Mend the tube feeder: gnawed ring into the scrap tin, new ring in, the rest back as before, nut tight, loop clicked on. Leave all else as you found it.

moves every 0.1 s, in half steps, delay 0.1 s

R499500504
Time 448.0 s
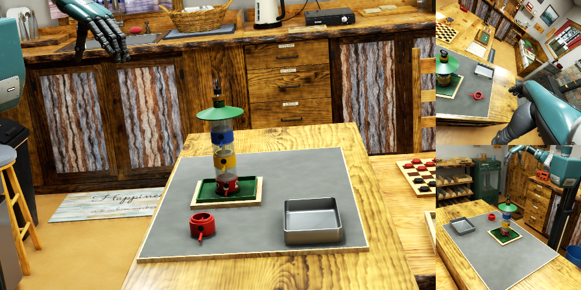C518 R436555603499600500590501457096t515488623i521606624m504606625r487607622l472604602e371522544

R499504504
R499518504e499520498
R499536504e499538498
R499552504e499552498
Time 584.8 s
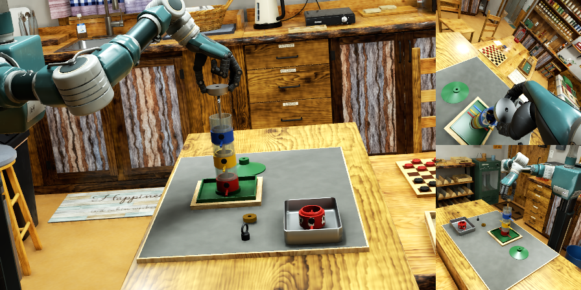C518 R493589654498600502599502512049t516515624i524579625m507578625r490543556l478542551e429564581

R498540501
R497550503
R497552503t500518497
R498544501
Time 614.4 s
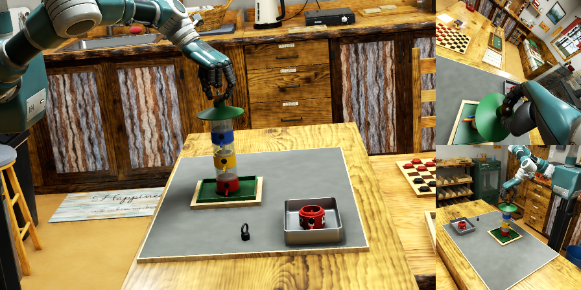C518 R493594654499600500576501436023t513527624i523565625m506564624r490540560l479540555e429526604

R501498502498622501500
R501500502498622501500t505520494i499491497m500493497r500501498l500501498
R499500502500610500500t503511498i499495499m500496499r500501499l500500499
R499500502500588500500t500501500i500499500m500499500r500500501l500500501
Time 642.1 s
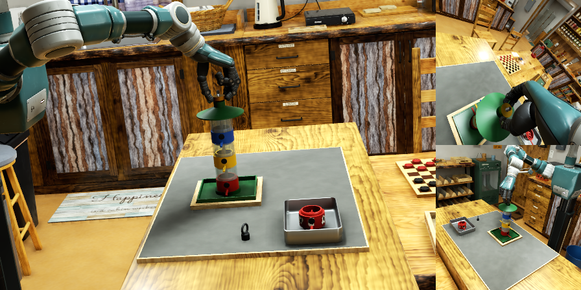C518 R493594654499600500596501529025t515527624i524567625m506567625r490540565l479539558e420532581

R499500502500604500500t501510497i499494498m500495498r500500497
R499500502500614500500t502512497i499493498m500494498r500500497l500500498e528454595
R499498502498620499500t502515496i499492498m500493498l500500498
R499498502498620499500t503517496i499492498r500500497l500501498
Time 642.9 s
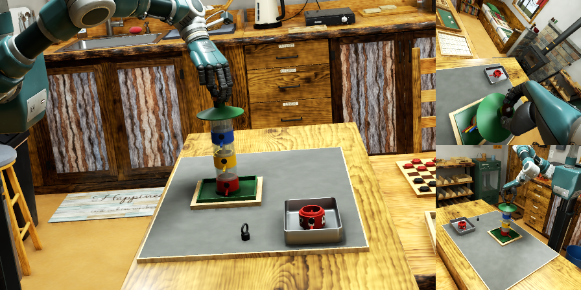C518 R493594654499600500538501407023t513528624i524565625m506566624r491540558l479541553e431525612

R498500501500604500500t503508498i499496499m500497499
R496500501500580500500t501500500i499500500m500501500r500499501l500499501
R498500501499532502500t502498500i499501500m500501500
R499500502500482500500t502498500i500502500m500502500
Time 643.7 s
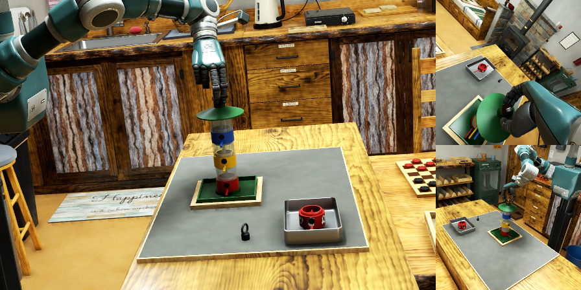C518 R493594654499600500532501405031t513524624i524570625m506570625r491540559l478540553e432526616

R498500501501380498500r500500503l500500502
R498498501500380500500r500500503
R498498501500382500500t501500501i500501500r499501503l500500502
R499498502500382500500m501501501r499501504e466532397
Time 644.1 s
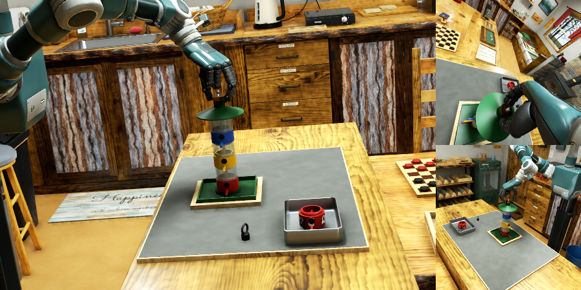C518 R493594654498600499592501460033t514522624i524571625m506571625r490540562l478540555e425526596

R499500504502386501500l500500502
R499500504502394501500t501500500r500500502l500500502
R499500502502406499500t501505500i500496500m500496500r500500502l501499503
R500500500502422499500i500495500m500494500
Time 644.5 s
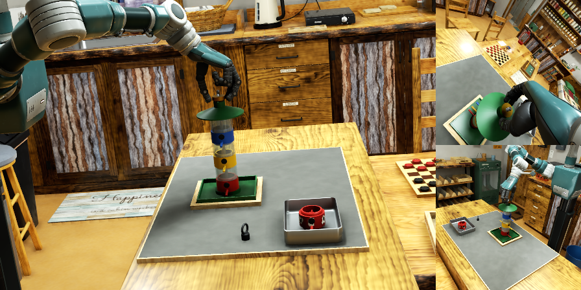C518 R493594654499600499594501533032t515523625i524570625m507571626r490541565l478540558e420535580

R500500500502450501500t500502500i500498500m500498500e496530476
R499500502502496501500t500505499i500499500m500499499r500500499
R499500504500540500500t501514496i499495498m499496497r500500497l500500498
R496500505500574500500t502521493i499491497m499492496
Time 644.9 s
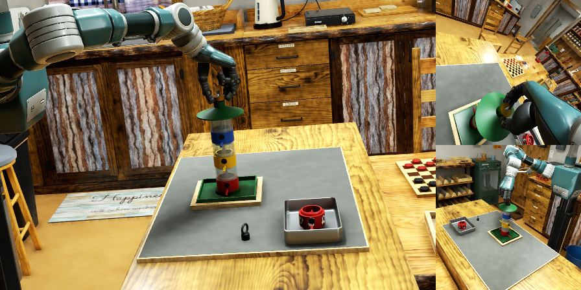C518 R493594654499600500588501547027t515526625i524568625m506567625r490541566l479539559e420538578

R498498506500592500500t503523492i499491497m500492497r500500497l501500497
R501498504500602500500t506523492i498490497m500491497r500500497e521448574
R501498502498608499500r500500497l501501497
R501498502498610499500t509522493r500500497
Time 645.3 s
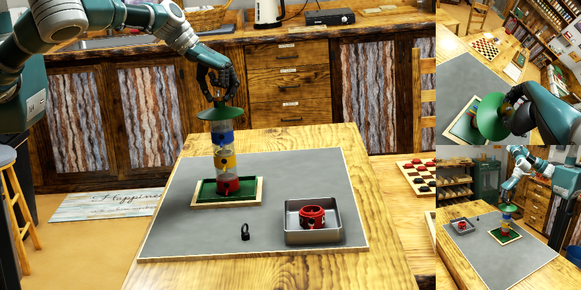C518 R493595654499600500598501478023t510528623i524566624m506567624r490540562l479539556e423526592

R501498502498612499500r500500497l500500498
R500498500498612499500i499492498m499489496l500500498
R499498498500606500500t506515496i499495499m500492498e532502594
R496498499500586500500t502505499i500499500m500498499r500500501l500500501
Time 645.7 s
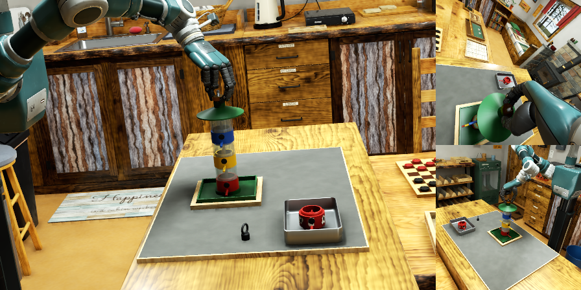C518 R493595655499600501557501418023t511528623i524565624m506568624r490540559l479540553e430524610

R496498499498562501500t501499500i499501500m500501500
R498498501498534501500t501499500i500501500m500502500
Rt502498500i500502500m500503501
R499500502500502500500t502498500i500503500m500503500
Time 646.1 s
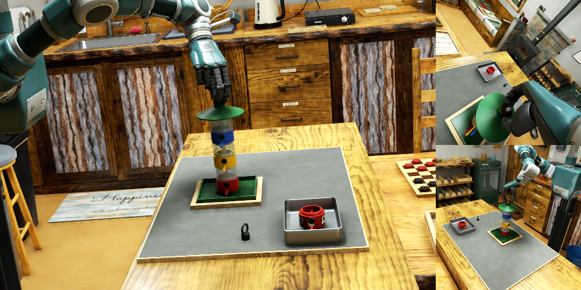C518 R493594654499600500531500405027t510526624i524567625m506569625r490540560l479540554e432525617

Ri500502500m500501500
Ri500500499
Ri500499500
R497498503500496500500
R497498503500480500500
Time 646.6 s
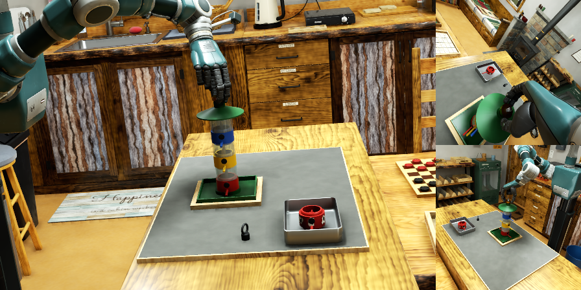C518 R493594654499600500531501405030t511524624i524568624m506570625r490540560l479540554e432525617

R497498503501458498500
R498500501501432498500
R496500501500414500500t501499500i500501500m500501500r500500502l501500502
R496498501500404500500t502499500i500502500r500500503l500500503
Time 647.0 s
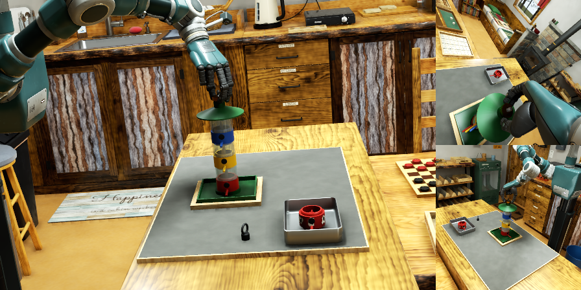C518 R493594654499600500561501421030t512524624i524568625m506570625r490540560l479540554e429524607

R498498501501404498500t503499501i500503501m500501501r500501503l500500504e469508415
R499498502501404498500r500500502l500500502
R497500503500404500500r500500502l500500502
R497500503500404500500r500500502
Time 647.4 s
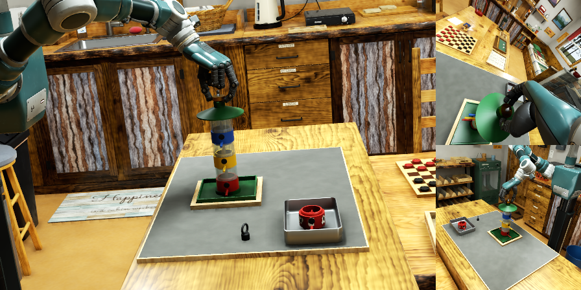C518 R493594654499600500597501476033t514523624i524571626m506571625r490540564l479540558e423527590

R498500501500408500500r500500502
R499500502502424499500
R499498502502444499500
R499500504500470500500e496516484
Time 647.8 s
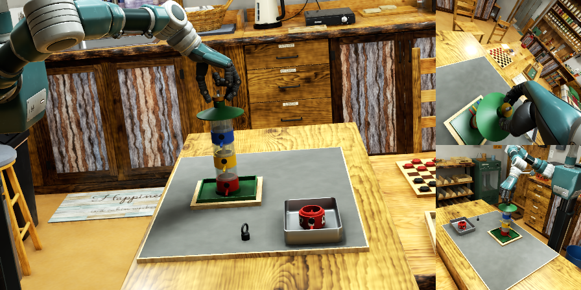C518 R493594654499600500594501534033t515523625i524571626m506571625r490540566l478540559e420535579

hold
R497498503
hold
hold
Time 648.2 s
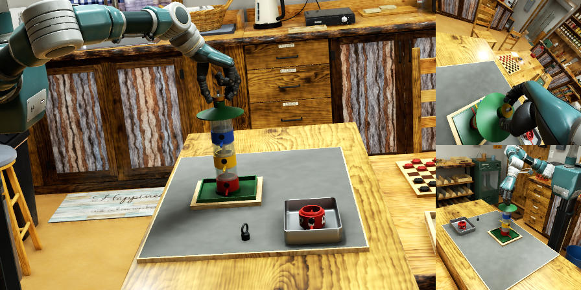C518 R493594654499600499591501542033t515523625i524571626m506571625r490540566l478540559e419535579

hold
hold
Rt500501500i500498500m500499500
Rt500506500i500494500m500495500
Ri500494500m500495500
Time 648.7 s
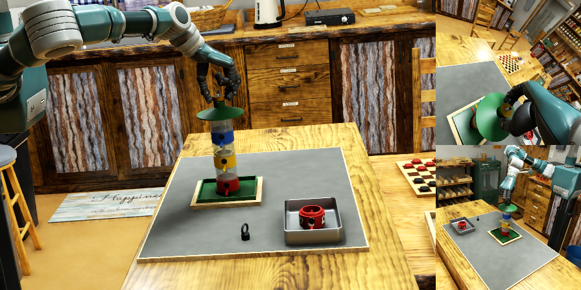C518 R493594654499600500591501542033t515523625i524571626m506571625r490540566l478540559e419535579

Rt500505500i500494500m500495500
R499500502t500500499i500498500m500494500
R499500502500504500500t501510497i499494498m500496498r500500499
R497500503500512500500t503524492i498488496m500491495r500500497l501500498
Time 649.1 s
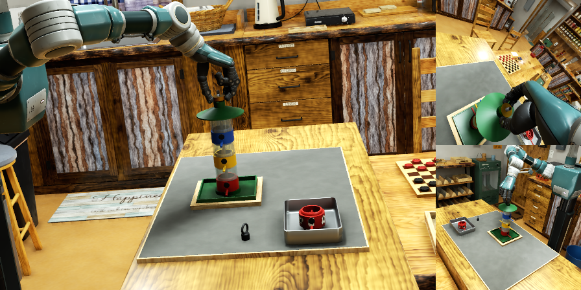C518 R493594654499600500591501541026t515525625i524566626m506566626r490540566l478540559e419535579

R497500503500522500500t504537486i497483494m499486493
R497500503500532500500t505537485i497482494m499484493r500500497l501500497
R499498504500538500500t507536485i497482493r500500497
R499498502500542500500r500500497l500500498
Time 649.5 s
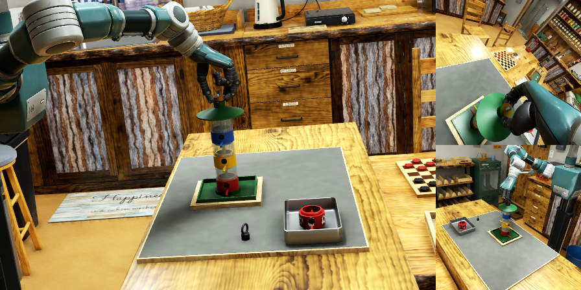C518 R493594654499600500597501526021t510528624i524564625m506565625r490540563l479540557e420532582

R500498500498542499500t512536485r500500497l500500498
R498498499498542499500m499483492r500500497l500500498e508476531
R498498499498542499500
R498498499500542500500t515536484r500501497l500501498
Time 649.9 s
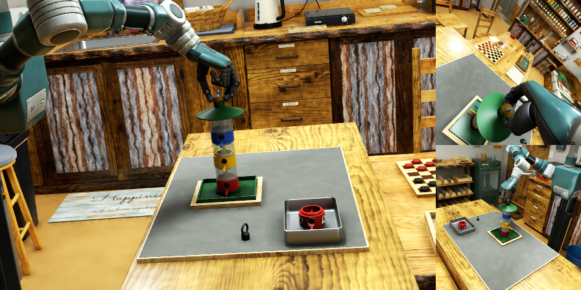C518 R493594654499600500600501498021t508528624i524563625m506565625r491540559l479540554e422528588

R498498501500542500500
R498498501500542500500
R499498502498542499500t515536484r499501499l500501499
R499498502498540499500
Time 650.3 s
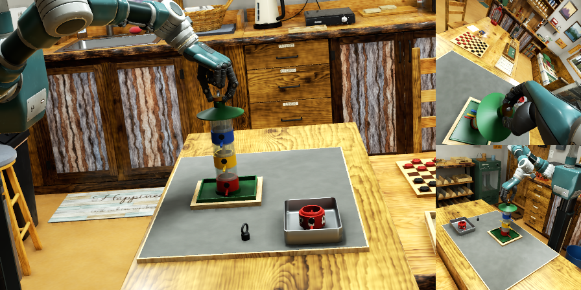C518 R493594654499600500595501470021t509528624i524564625m506565625r491541557l479541552e424525594

R499498502500540500500e512488541
R499498502500542500500t515536484i497482494r500502499l500501499
R498498501500542500500
R499498502500542500500
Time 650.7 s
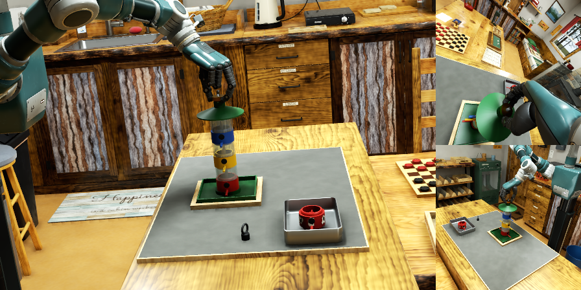C518 R493594654499600500583501445021t510528624i525564625m506565625r490543556l478542551e426523602

R499500502500542500500
R499500502498542499500t516537484i496482493
R499500502498542501500
R499500502499542502500
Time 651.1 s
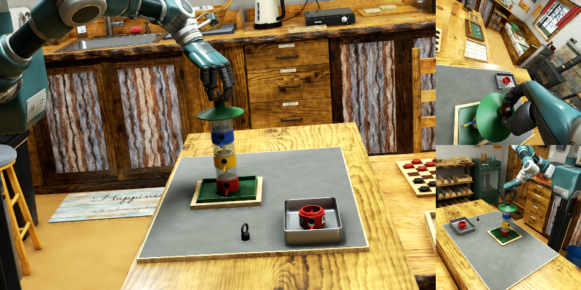C518 R493594654500600500565500424022t511528624i525564625m506565625r490543556l478542551e429524609

R498500501500542500500t516537483
R494498500500542500500t506535484
R494498500500542500500
R496498501500542500500
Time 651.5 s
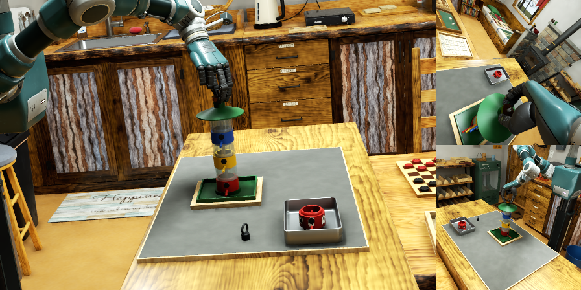C518 R493594654500600500541500409021t519529624i524562625m506567625r490543556l478542551e431525615

R496498501499542502500t507535484i497485494m499480491
R495500505500486500500t494524489i498489496m500482493
Rt493514493
Rt494513494i498487495
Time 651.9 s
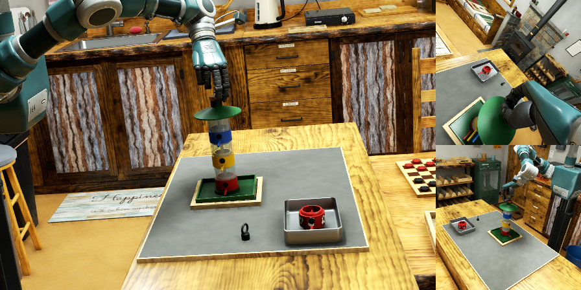C518 R494595653500600500534500406000t526551617i523557624m506557622r490543556l478542551e431525615

Rt494514493i498484494m499488495
hold
Rt495515492i498483494m499487494
hold
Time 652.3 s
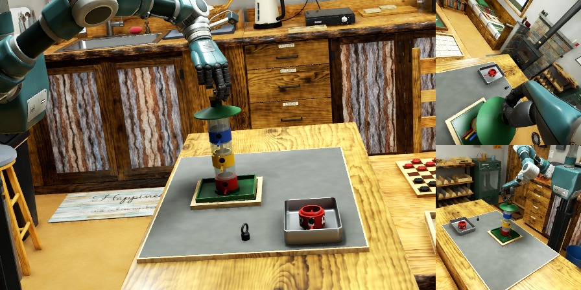C518 R494594653500600500536499407000t525551618i522558624m506556623r490543556l478542551e432525615

Rt495516492i498482493m498487494
R497498503500500500500t495516491
Rt495517491i497481493m498487494
hold
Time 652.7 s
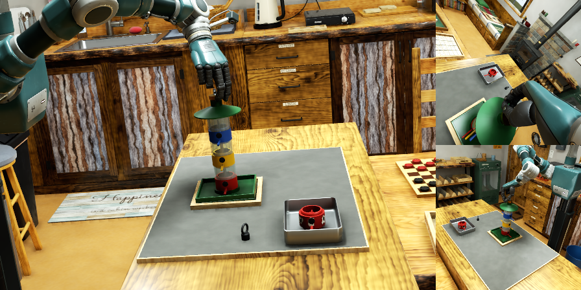C518 R494594653501600499536499407000t524551618i525558625m505553623r490543556l478542551e432525615

Rt496518490i495480492m500487493
hold
Rt497515491i497482492m500490494r500500501l500499501
Rt495500499i499493496m500501498r500498504l501498502
Rt493479504i500508500m501514502r500497508l501498506
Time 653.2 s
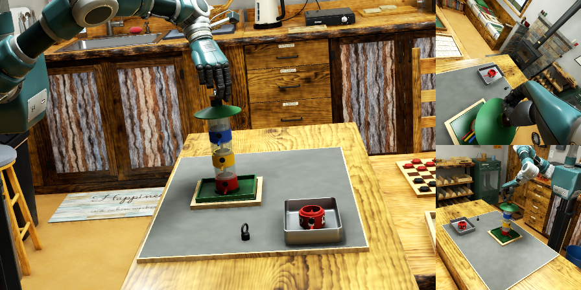C518 R494594652501600499535499406000t522551619i525558626m506553623r490543557l478541552e431525615

Rt493470505i500514500m501519502r500498505l501498507
Rt492467506m501517502
Rt492465506i500507500m500508501r500500502l500499503
Rt492466505
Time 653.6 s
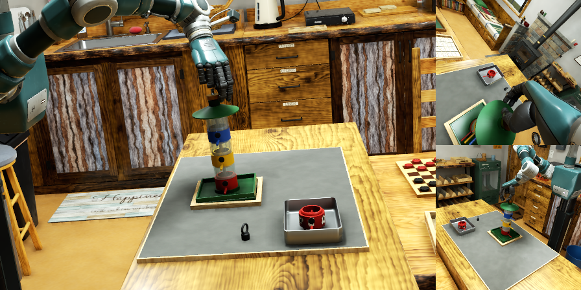C518 R494593652501600499535499406018t519539620i525571626m506572625r490540563l479539559e431525615

Rt492466504m500499500r500500502
Rt492466503r500500502
Rt492469503
R492512512499486502500t495483501i500499500
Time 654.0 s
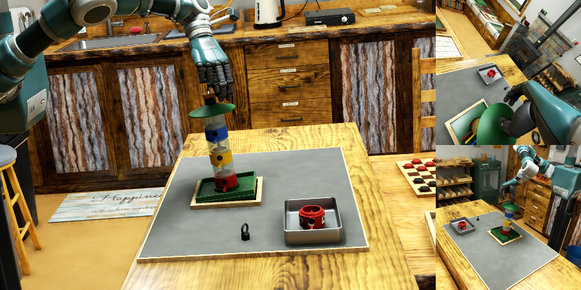C518 R494594653500600500536500407049t512507624i524572626m506571625r490540565l478539559e432525616

R496504507501464502500t502510501
R495502505501438502500t504517500
R495502505501410502500t503515500
R495498505500392500500
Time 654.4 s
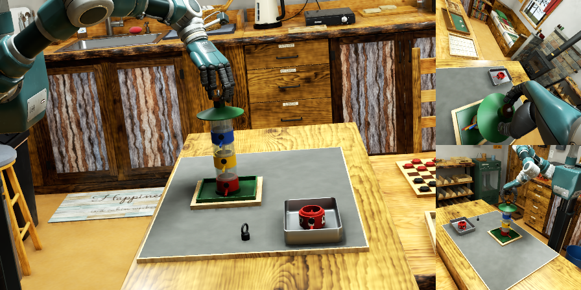C518 R493595655498600500568501427037t514519625i524571626m506571625r490540566l479539559e429525607

R496498505500384500500t501503500
R496498505500382500500e467528402
R496500505502384501500
R496500505502394499500
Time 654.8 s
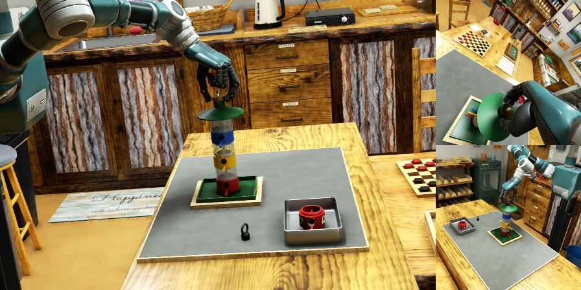C518 R493594655497600499600503499034t515522625i524571626m506571625r490540566l479539559e422529587

R496500505502416499500
R499498504501442498500
R499498504500470500500
R497500503
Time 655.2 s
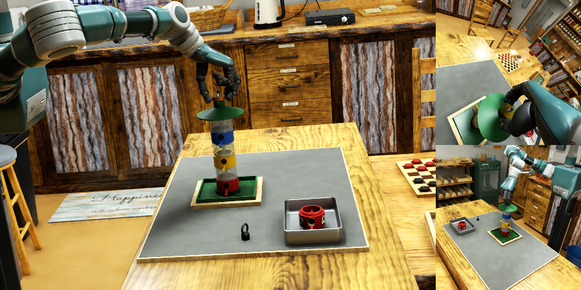C518 R493595655499600499591502542034t515522625i524571626m506571625r490540566l479539559e420537579

R497500503
hold
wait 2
Rt500502500i500497500m500499500
R498498499501500498500t500506500i500494500m500495500
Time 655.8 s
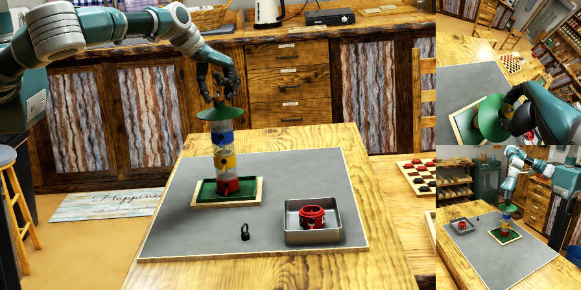C518 R492595655498600499591502542033t515522625i524570626m506571625r490540566l479539559e420537579

R499498496502502499500i500494500
R500498494502502499500t500506500i500494500m500495500
R501498498t500500499m500500499
R500500500501506498500t501512497i498493498m500494498r500500499
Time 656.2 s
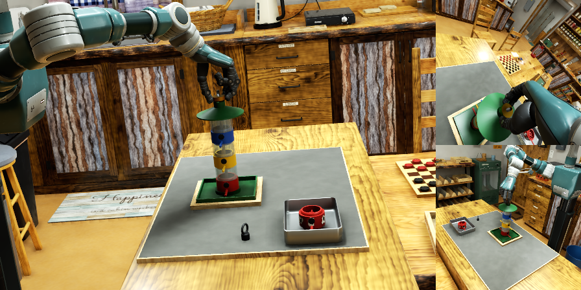C518 R493594654499600500591501542026t515526625i525565626m506568626r490540566l479539559e420537578

R499500502498514499500t502526491i497487495m499488495r500500497l501501498e500486508
R498498501498526499500t504538484i497482493m499483493
R498498499498534499500r500500497l501501497
R500498500500540500500i497482493r500500497
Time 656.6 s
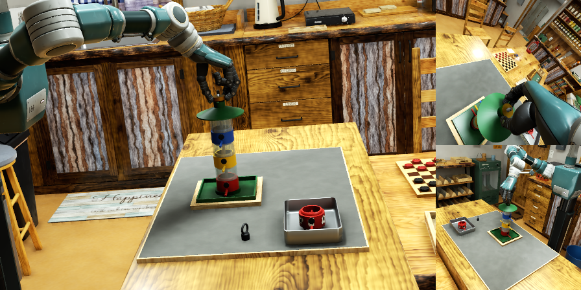C518 R492595655499600500596500528021t513528624i525563625m506566625r490540563l479540557e420534580

R500498500500542500500t507535485l500500498
R500498500498542499500t509535485r500500497l500500498
R501498498498542499500
R501498498498544499500t513535485m499483493r500501497l500501498
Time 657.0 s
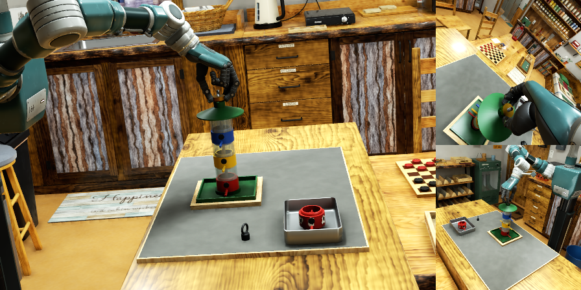C518 R493595655499600500600501501020t508529623i526562625m506566625r490540559l479540554e422530585

R501498498500544500500e511478536
R500496500500534500500t516535485i495482493r500501498l500501498
R499496502498524499500
R498498499498518499500t518535484r499501498l500501498
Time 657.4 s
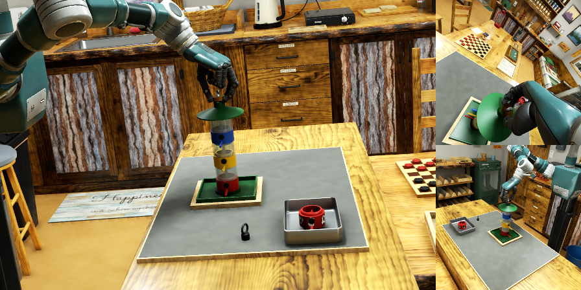C518 R493595654500600500598500478019t507529623i526562625m506565624r490541557l478541552e423527591

R498498501500516500500t519536484
R498496501500516500500
R499496504500516500500t519535484i493480492m500487494r500501500
R500498506498524499500
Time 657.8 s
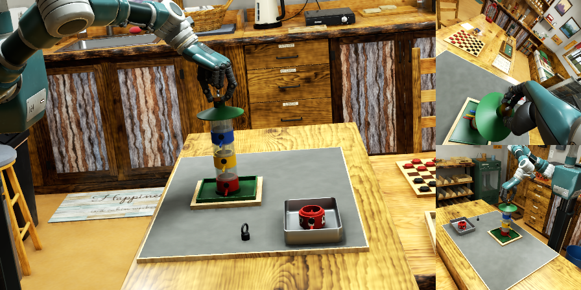C518 R493595654500600500595500470018t508530623i527563625m505563624r490542556l478542551e424527592

R498498506500532500500t521535484i494478491m501489495
R498498506500540500500
R499498504500542500500
R500498506498544499500t521536483
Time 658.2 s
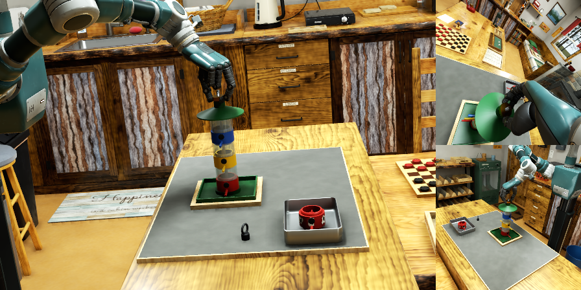C518 R493595653500600500587500450019t509529623i526564626m506562624r490543556l478542551e426525597

R500498506499542502500
R499500504500500500500t521536483i494476490
hold
hold
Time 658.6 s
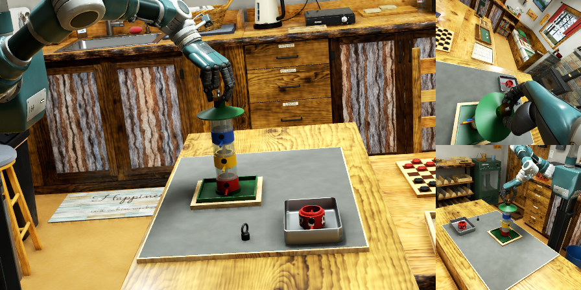C518 R492595653500600500581500442019t510529624i527565626m506562624r490543556l478542551e427525600

hold
hold
hold
R499500504500500500500i493475489m499490496
hold
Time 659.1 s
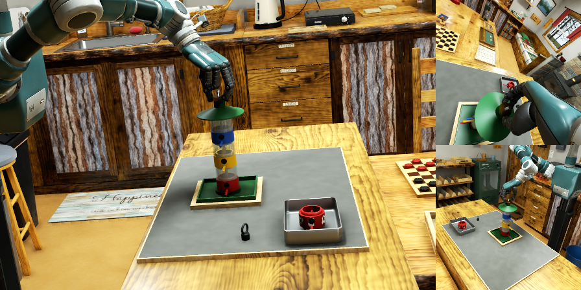C518 R492595653500600500581500442019t510529624i526565626m506562624r490543556l478542551e427525600

hold
Ri504479493m500499500
Rt497520491i504492498m500495498
R502504507t492510496m500494498
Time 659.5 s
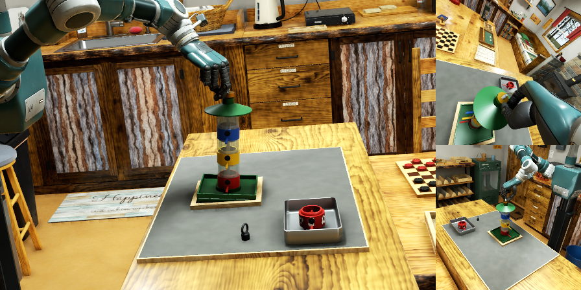C518 R492594653500600500581500442000t529554614i519549620m505554621r490543556l478542551e427525600

Rt490509496i501493498m500493497
Rt491510494i499492498m500496499
Rt494510494m500497500
Rt493504497i500497500m500503502r500500501l500499501
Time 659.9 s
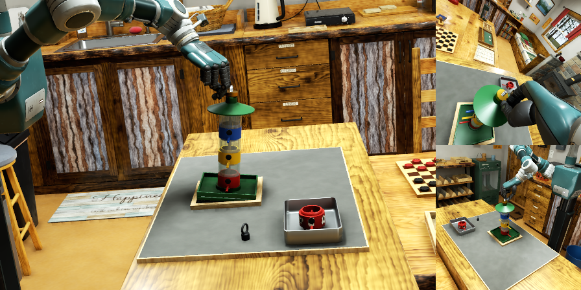C518 R492594653501600500581500441000t529554615i520549622m505547618r490543556l478542551e427525600

Rt493486504i501509503m501514505r500500504l501498503
Rt491470506i502522505m501523506r500499506l501498507
Rt491469507i502526506m501520505r500498508l501498507
Rt492476505i503528505l500499505
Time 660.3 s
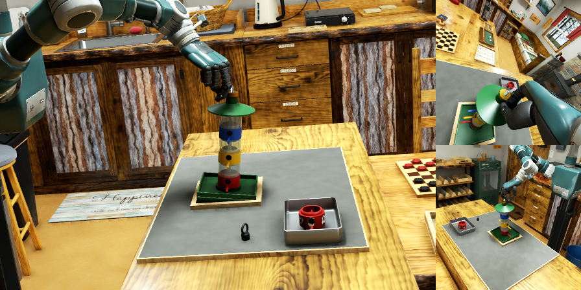C518 R492594654501600500581500442008t524536620i520555624m506564624r490542561l479540556e427525601

Rt494491501i504522501r500498503
Rt495498501i504516499r500499501l500500501
Ri504512498r500500501
Rt499501501i504508498
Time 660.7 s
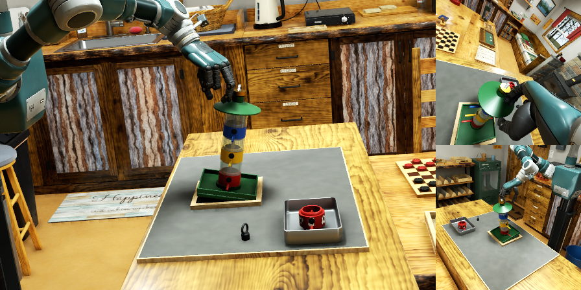C518 R492595654500600500581500442037t517521623i523576626m506571625r490540565l479539559e427525600

Ri504504499
Rt499501500i503502499
Rt499501501i503500499
Rt499501501i502499500
Ri502498501
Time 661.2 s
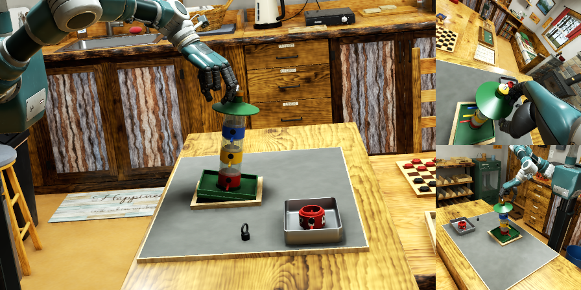C518 R492595653500600500581500441036t515522624i525576624m506571625r490540566l479539560e427525600

Ri502498501
Rt500498500i502501501m500503500
R501490511i501502501
R501480511500498500500m500502500
